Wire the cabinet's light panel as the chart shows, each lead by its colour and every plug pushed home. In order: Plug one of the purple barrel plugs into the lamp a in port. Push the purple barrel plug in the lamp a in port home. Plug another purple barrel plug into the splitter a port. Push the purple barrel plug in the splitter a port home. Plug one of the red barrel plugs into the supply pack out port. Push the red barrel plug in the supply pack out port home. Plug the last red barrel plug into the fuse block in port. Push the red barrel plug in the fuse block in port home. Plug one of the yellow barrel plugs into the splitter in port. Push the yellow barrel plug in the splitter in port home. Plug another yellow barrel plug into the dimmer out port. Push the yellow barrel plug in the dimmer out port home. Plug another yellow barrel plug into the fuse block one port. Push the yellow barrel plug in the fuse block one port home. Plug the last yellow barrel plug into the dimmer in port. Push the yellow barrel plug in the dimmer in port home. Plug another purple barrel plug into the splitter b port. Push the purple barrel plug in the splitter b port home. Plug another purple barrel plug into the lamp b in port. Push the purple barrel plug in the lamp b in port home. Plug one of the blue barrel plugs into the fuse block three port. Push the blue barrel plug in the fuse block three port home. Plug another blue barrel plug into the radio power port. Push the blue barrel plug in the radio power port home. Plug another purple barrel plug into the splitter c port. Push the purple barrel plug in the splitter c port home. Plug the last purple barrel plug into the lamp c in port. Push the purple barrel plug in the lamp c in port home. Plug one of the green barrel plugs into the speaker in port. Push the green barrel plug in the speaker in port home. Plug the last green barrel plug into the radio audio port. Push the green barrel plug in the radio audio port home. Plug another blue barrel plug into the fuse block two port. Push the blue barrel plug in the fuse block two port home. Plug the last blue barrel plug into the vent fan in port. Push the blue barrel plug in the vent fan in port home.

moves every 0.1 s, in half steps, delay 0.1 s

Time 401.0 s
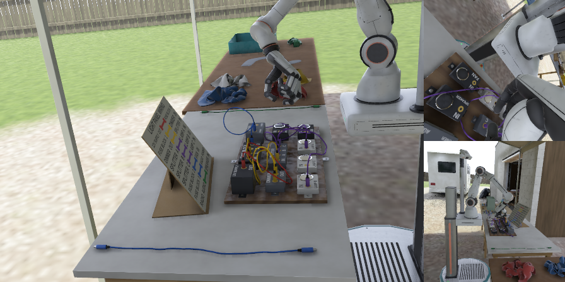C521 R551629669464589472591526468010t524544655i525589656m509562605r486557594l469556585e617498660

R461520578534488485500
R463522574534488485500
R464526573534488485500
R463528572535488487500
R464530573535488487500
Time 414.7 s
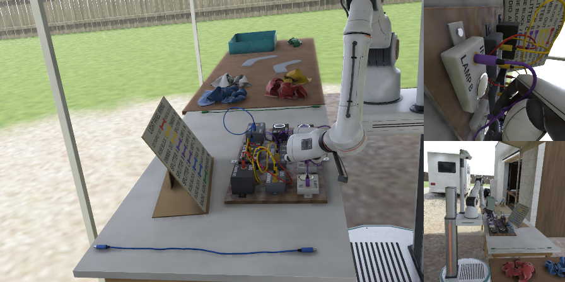C521 R565658600523554581404501527000t524554654i526581656m509564589r486561579l469559572e607529588

hold
hold
R503502500
R506504501
R506508501
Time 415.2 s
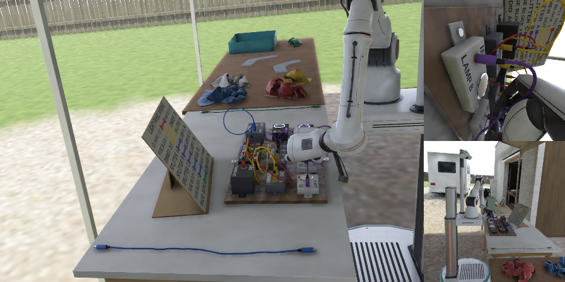C521 R565658600523554581404501527000t524554654i526581656m509564589r486561579l469559572e607529588

R504510502
hold
hold
hold
R502502503
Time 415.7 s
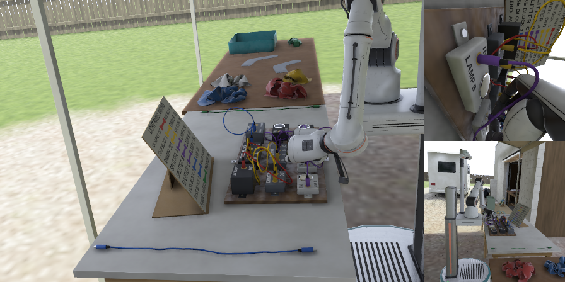C521 R565659600523555581404500527000t523554654i526581656m509564589r486561579l469559572e607530587

R502500503t502508496i501491496
Rt501503499i501497499
Rt500499500i500501500
Rt500499500
Rt500498500i500502500
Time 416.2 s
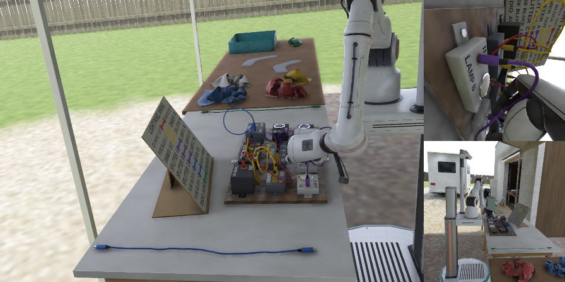C521 R565659600523554581404501527000t523554654i526581657m509564589r486561579l469559572e607530587

Rt500498500i500502500
Rt500496500i499504500
hold
Ri500501500m500499503r500499502l500499502
Rt501499500m500498509r500498506l500499504
